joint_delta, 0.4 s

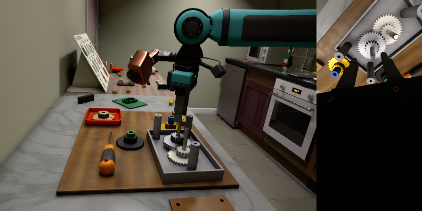R joints 6 6 89 0 85 12, 714 -64 123, 0 0 -100, 30 95 0, 47. Camera 775 509 334, 0 -95 -32, -100 -4 9

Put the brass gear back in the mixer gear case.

R581527450500524420500
